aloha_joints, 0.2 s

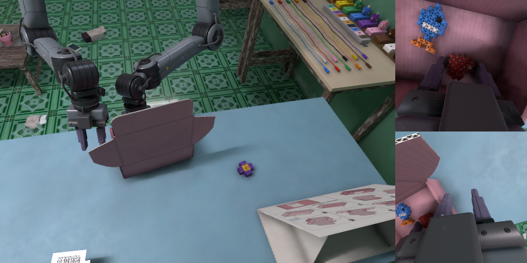R joints 7 12 -27 108 -4 -92 38, 489 -137 123, 37 -7 -93, -11 -99 4, 40. L joints 14 8 -56 91 14 -85 54, 427 0 23, 32 6 -95, 21 -98 0, 62. Torso joints 495. Base. Camera 948 48 748, -59 16 -79, 18 98 6
[0.240, 0.144, -0.986, 1.592, 0.253, -1.477, 0.943, 0.66, 0.128, 0.208, -0.479, 1.890, -0.062, -1.606, 0.662, 0.43, 0.495, 0.000, 0.000, 0.000]

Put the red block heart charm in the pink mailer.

[0.241, 0.145, -0.986, 1.592, 0.253, -1.477, 0.943, 0.70, 0.128, 0.208, -0.479, 1.890, -0.062, -1.606, 0.662, 0.43, 0.495, 0.000, 0.000, 0.000]
